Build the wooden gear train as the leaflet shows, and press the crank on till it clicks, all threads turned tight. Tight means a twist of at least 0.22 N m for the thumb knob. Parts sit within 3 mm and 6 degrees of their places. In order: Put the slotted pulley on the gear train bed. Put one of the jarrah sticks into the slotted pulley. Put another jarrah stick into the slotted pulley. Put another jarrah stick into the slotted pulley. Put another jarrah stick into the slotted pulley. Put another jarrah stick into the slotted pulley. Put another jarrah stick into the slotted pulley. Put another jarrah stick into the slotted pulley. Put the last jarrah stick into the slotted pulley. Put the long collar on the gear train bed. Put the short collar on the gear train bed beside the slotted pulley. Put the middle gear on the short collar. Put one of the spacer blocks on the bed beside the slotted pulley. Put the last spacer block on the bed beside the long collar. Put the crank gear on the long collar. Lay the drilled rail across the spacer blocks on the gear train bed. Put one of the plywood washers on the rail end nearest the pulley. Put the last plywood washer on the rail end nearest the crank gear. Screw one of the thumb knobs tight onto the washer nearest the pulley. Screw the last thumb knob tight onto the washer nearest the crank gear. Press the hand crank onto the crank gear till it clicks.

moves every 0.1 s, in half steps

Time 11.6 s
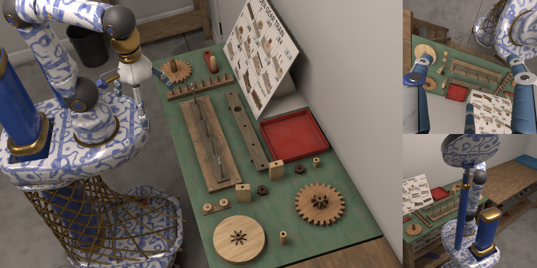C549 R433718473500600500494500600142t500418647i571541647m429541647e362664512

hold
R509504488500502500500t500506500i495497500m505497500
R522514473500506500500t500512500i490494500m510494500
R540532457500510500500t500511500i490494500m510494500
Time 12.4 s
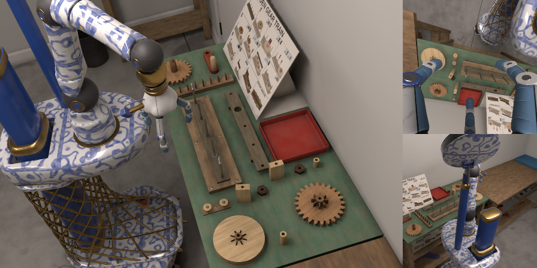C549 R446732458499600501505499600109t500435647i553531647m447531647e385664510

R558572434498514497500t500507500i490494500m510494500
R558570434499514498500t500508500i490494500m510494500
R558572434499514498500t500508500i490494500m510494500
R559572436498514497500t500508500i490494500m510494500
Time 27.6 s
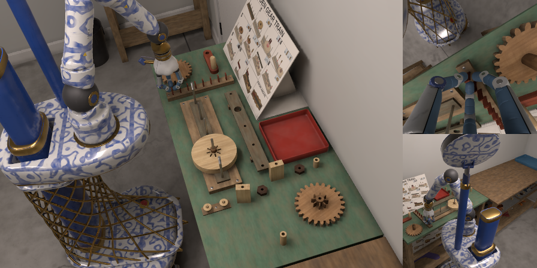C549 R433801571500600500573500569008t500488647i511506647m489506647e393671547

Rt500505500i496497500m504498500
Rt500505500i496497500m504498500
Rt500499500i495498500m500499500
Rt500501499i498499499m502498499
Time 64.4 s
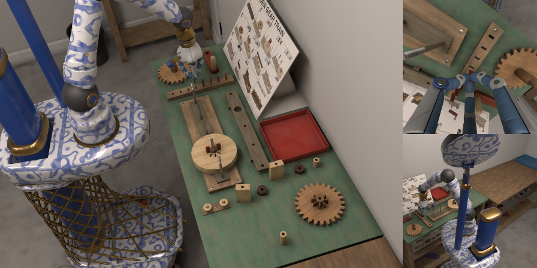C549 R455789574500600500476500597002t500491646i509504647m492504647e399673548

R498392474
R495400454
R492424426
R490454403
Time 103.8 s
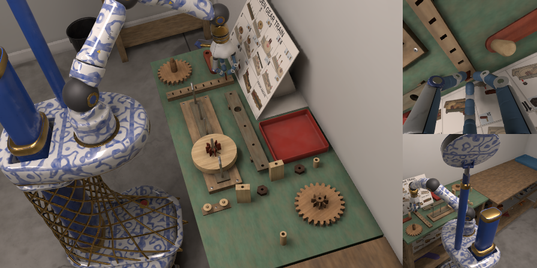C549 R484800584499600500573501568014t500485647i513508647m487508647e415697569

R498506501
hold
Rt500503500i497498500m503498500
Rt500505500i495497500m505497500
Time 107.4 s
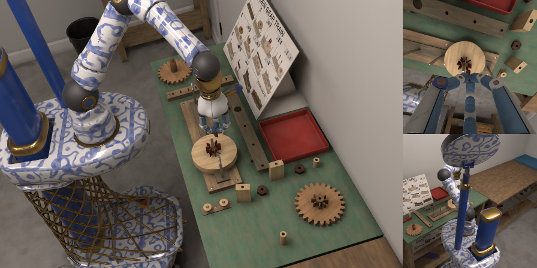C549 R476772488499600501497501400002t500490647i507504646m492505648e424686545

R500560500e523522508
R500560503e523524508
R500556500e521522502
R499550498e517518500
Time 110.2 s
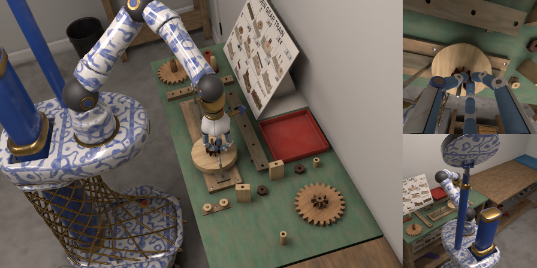C549 R475791488498600500492500400007t500488646i510506646m491506646e431694546

Rt500493501m493503500
Rm493502501
Rt500493502m493502502
R498502501m494502502
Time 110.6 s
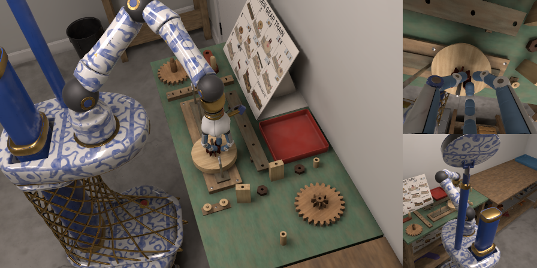C549 R475791487499600500492500400013t500485645i513507647m488507645e431694546

Rt500494503m494502503
Rm494503503
hold
Rt500494503m494503503
R498498501
R500472500m494503504
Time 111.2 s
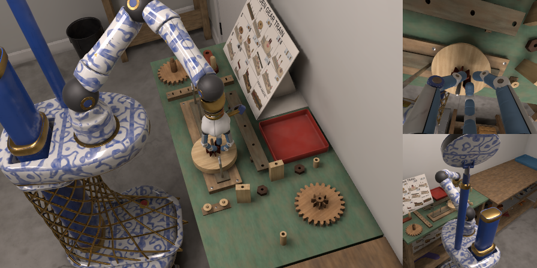C549 R475790487498600500492500400015t500483647i513507647m486508646e431694546

R502442496t500494502
R510424477499500498500t500500501m500500501
R524424455498498497500t500501499i503502500m501500498e501488474
R537452430495498494500t500498498i507504500m498502498e523504460
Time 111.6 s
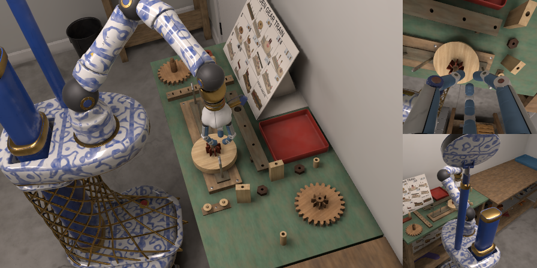C549 R479775481500600499493499400020t500481648i514508647m483509648e429690543

R546484415496498491500e540518447
R550508407496498491500
R550520407496498491500
R549526408494498489500
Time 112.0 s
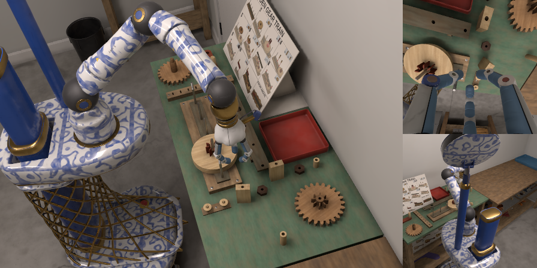C549 R489777462506600496494496400029t500477647i520511647m480511647e438695531

R548526407494498489500
R550524407494498489500e536544431
R550524407494498489500e533548430
R549526408493498488500
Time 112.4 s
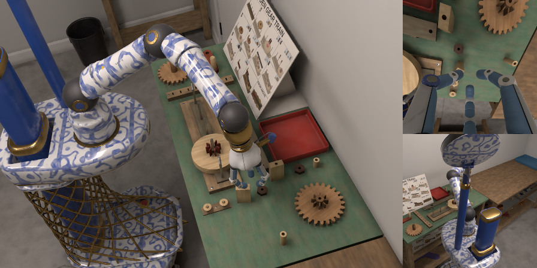C549 R499782443512599492494493400029t500477646i520511647m480512647e446704515

R549526408493498488500
R550526407494498489500
R550526407494498489500
R549526408493498488500
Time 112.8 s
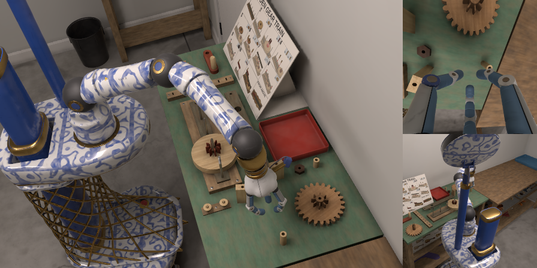C549 R510787423518598489495489401029t500477646i520511647m480512647e449716497

R545526414493498488500
R536532435496498491500
R522534459
R511522482498500494500
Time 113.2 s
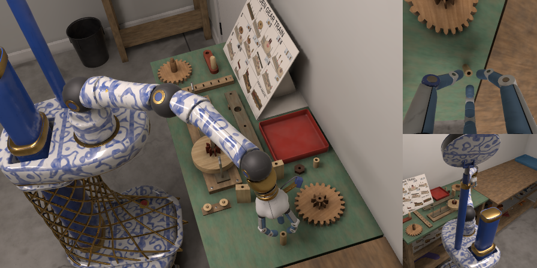C549 R516793411522597486496487401029t500477646i520511647m480512647e447728480

R504508495499500496500
hold
hold
R502516499
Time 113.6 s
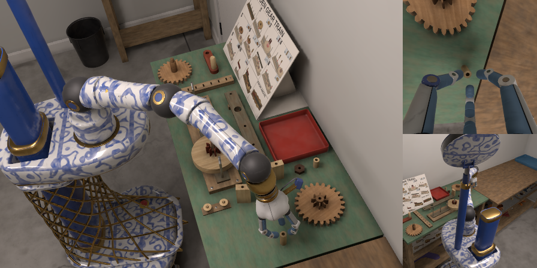C549 R516793411524596486495487401029t500477646i520511647m480512647e447728480

R502532499
R502540499
R500536500
R500522500
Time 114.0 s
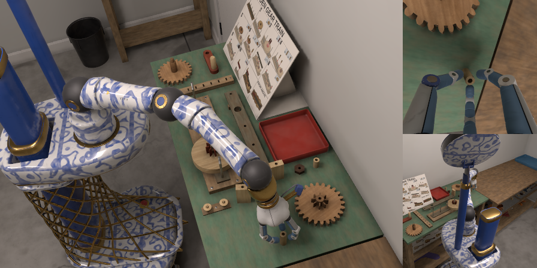C549 R516801411524596486495487401029t500477646i520511647m480512647e448732480

hold
hold
Rt500503500i498499500m503498500
Rt500505500i496497500m505497500
Rt500505500i496497500m505497500
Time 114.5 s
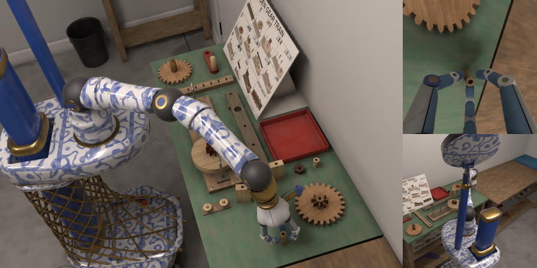C549 R516801411524596486495487401025t500480647i518510647m482510647e448732480

Rt500505500i495497500m505497499
Rt500502500i497499500m502499499
Rt500504498i494497497m506496497
Rt500508496i489494494m512493494
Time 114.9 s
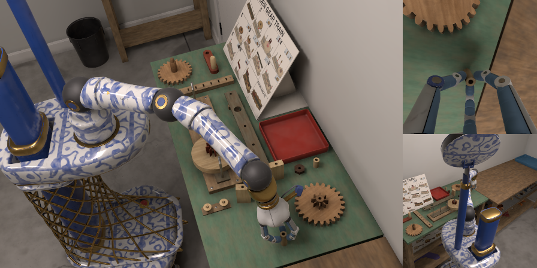C549 R516801411524596486495487401016t500484646i514508647m486508646e448732480

Rt500512494i485491491m517490491
Rm516491491
Rm515492491
hold
hold
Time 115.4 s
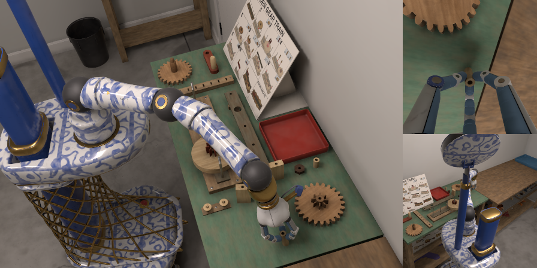C549 R516801411524596486495487401013t500485646i513507645m487507646e448732480

R498468504e502488509
R494438509
R486416528
R476416545501500502500
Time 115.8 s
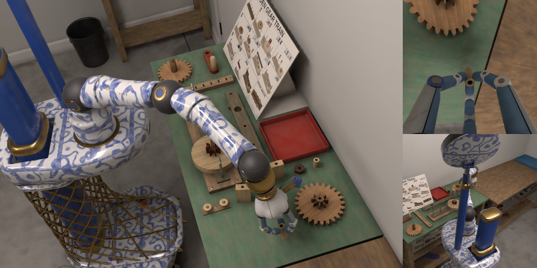C549 R515791413524596486495487401013t500485646i513507645m487507646e448725484

R469430568501500504500
R461454584502500506500
R455472596e492432603
R453482600504500505500i488492493e485442604
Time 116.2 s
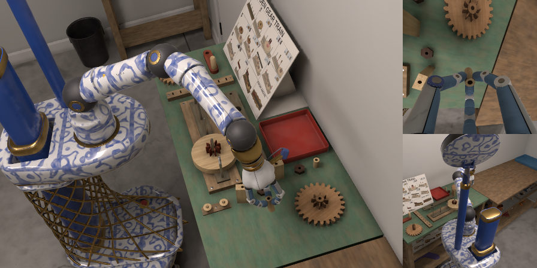C549 R507780430523597487496488401013t500485646i513507645m487507646e447708504

R453486600503500508500
R454486599503500508500
R454486599
R453486600504500505500
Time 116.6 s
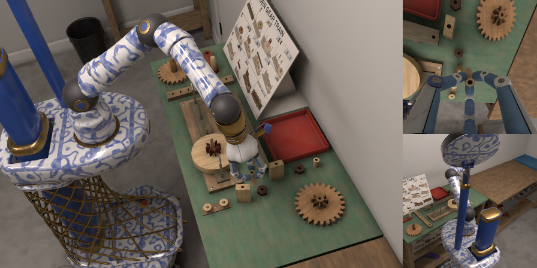C549 R498777451520597489496489401013t500485646i513507645m488507646e440697523

R453486600503500508500e456464578
R454486599503500508500e453470578
R454488602503500508500e447470572
R453488600e440470567
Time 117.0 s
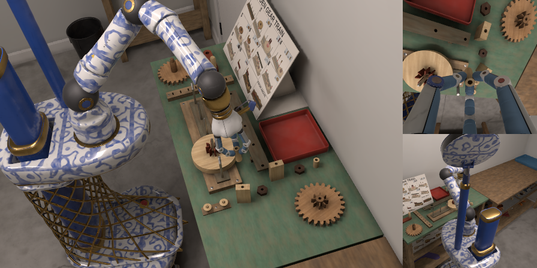C549 R489774469518598490496491401013t500485646i513507645m488507646e430689539

R454486599504500505500e436474565
R454486599504500505500
R453486600503500508500
R453486600
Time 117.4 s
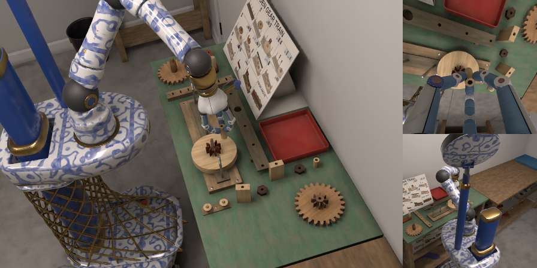C549 R480772490515598492497492400013t500485646i513507645m488507646e415683552

R454486599504500505500e428490554
R454488599504500505500
R453488600503500508500
R453486600
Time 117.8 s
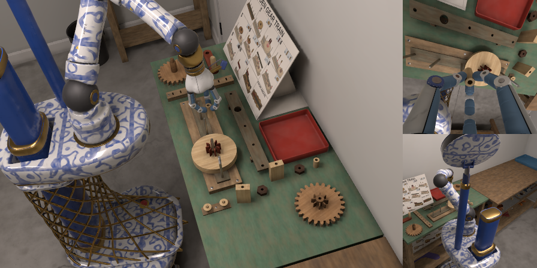C549 R469769513512599494497494400013t500485646i513507645m488507646e399682563

R456488598504500505500
R458496591504500505500
R471518564
R484534535
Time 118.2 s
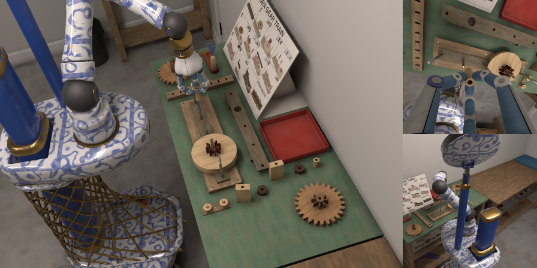C549 R461768530510599495497496400013t500485646i513507645m488507646e386683570

R495528514e503510510
Rt500512494m514492492e504506505
hold
hold
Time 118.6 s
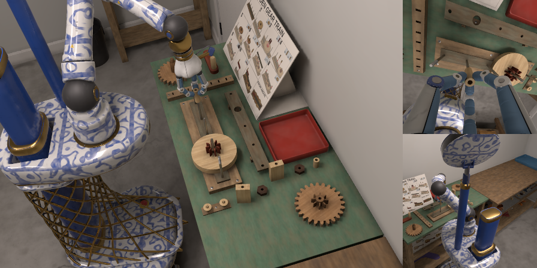C549 R460772532509599496497496400013t500485646i513507645m487507646e386685572

R502506499503500500500
R499514498
R499520498502500499500
R500522500
